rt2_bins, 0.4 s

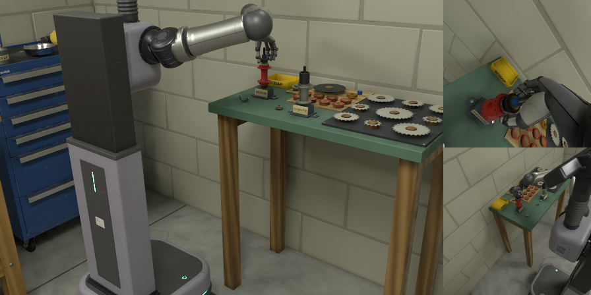R 511 -205 1009, 0 0 -100, 100 -2 0, 49, tips 13 9 104, 18 70 106, 3 70 106, -10 70 102. Base. Camera -960 -1235 1390, 70 60 -38, 64 -77 -3

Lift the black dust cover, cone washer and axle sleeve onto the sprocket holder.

0 128 128 128 128 128 128 148 128 135 129 128 121 128 128 121 128 128 121 128 128 128 128
